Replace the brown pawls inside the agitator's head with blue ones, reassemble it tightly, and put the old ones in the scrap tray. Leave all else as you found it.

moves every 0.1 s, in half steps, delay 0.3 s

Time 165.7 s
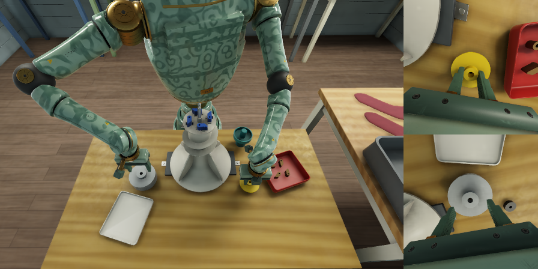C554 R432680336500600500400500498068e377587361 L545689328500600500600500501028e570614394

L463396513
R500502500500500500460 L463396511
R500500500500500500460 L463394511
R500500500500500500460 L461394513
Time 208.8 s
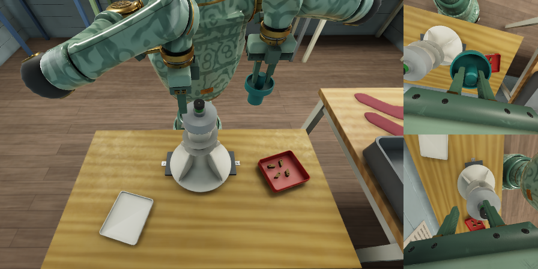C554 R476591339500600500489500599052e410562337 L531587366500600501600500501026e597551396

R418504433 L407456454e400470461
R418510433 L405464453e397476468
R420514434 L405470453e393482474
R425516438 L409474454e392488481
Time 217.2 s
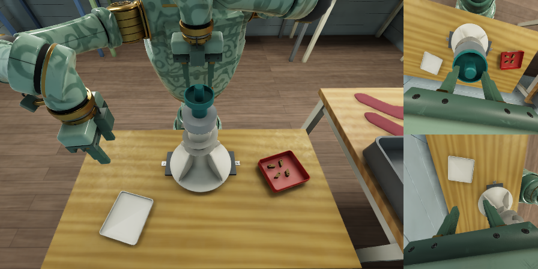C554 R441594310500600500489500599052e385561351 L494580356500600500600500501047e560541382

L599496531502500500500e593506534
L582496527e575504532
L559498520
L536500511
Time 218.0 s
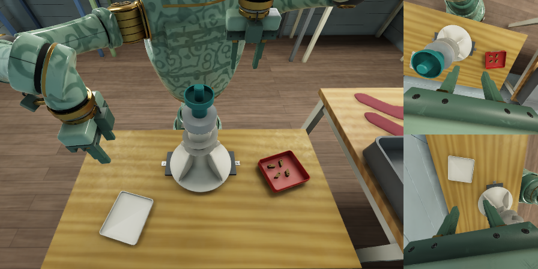C554 R441594310500600500489500599052e385561351 L523576364500600500600500501047e586540393

hold
hold
hold
L500500500
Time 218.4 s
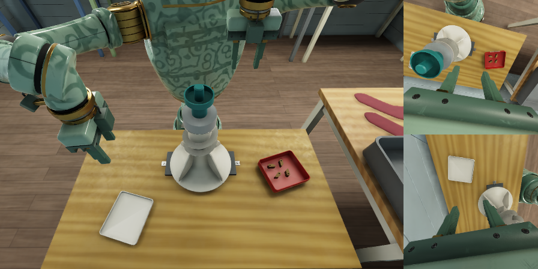C554 R441594310500600500489500599052e385561351 L523576364500600500600500501047e586540393

hold
hold
hold
hold
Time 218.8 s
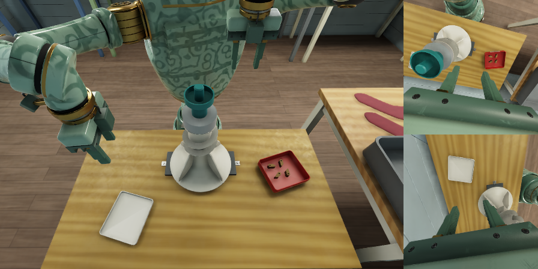C554 R441594310500600500489500599052e385561351 L523576364500600500600500501047e586540393

done
